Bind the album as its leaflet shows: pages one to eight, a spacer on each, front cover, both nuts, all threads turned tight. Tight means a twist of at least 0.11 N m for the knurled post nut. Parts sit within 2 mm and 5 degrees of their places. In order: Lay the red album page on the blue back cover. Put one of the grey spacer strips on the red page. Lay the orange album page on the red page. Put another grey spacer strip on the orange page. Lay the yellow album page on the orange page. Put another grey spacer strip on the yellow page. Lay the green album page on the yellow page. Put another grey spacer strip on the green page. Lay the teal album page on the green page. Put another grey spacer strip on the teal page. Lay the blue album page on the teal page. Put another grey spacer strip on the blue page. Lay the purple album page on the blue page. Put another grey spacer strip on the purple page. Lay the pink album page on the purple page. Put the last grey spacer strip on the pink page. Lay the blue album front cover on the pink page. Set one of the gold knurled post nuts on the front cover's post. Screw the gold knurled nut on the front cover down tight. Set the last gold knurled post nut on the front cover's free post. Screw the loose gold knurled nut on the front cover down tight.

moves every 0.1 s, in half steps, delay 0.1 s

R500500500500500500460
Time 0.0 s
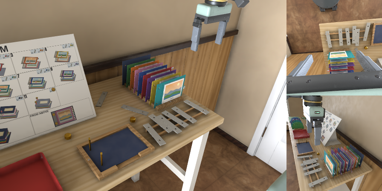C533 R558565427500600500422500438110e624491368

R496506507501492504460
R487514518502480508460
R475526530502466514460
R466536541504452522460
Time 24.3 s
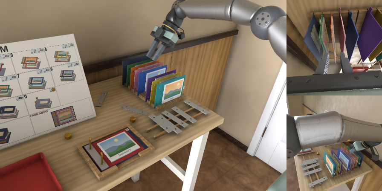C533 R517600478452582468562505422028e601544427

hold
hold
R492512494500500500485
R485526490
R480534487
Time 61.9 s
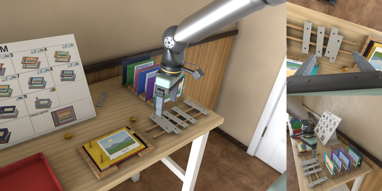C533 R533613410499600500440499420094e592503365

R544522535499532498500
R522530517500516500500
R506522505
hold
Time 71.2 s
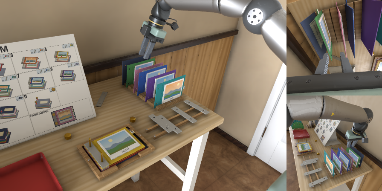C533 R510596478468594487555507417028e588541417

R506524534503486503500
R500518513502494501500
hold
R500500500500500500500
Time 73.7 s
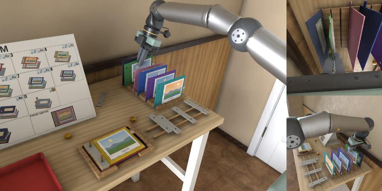C533 R500604474467594488560510421004e582549416

R421482438506504507500
R423480435506502507500
R423480437506502507500
R435472440506502505500
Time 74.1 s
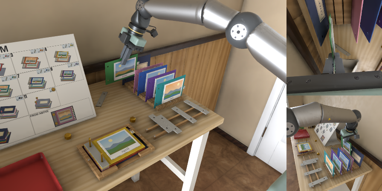C533 R483600460462592493557517420004e575545408

R452458441503502503500
R488442453500502500500
R533432472494500495500e520440477
R562424484490500495500
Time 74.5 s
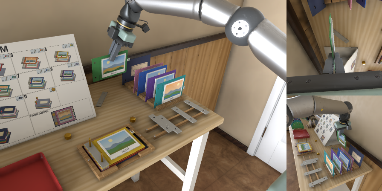C533 R480588450463592493556517419004e575537401

R569424486490500493500
R570428475486498489500
R569436457481498485500
R563454438475498480500
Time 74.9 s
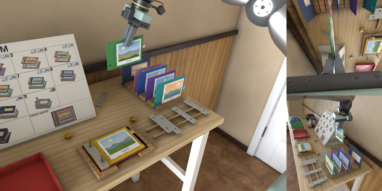C533 R495572444469594483557504418004e584524398

R554474415470496475500
R544492402465496473500
R536504396463498473500
R529512394463498473500
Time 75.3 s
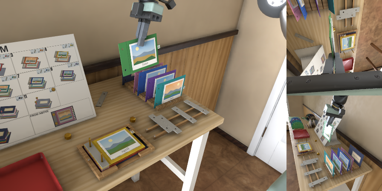C533 R505569424487591460557474422004e586519395

R524518391464496471500
R513530396467496472500
R498544407469496478500
R481558420474498483500
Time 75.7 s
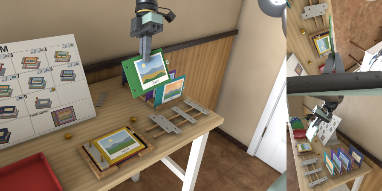C533 R508575401505578438551445434004e583520393

R466568435482498487500
R456574448486498489500
R451578460491500492500
R452578464492500494500
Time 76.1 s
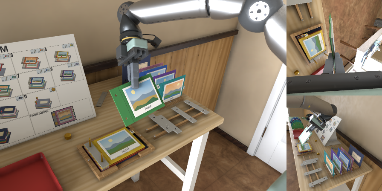C533 R498593388513570429545433442004e573532394

R454576465493500496500
R462570471495500497500
R477558484498502499500e474542495
R490546493498502499500e482530495
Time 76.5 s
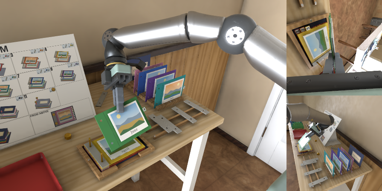C533 R491606383514567427544430444004e564546393

R497536497
R500522500
R500508500
hold
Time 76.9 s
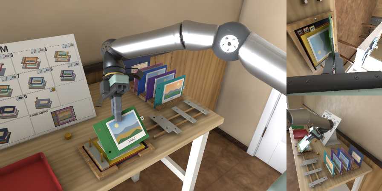C533 R491611383514565426543429445004e563549393

hold
R500500500500500500500
hold
hold
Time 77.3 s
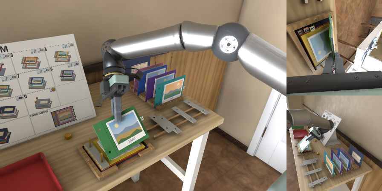C533 R491611383514565425544428445004e563549393

hold
R500500500500500500540
R500500500500500500540
R500500500500500500540
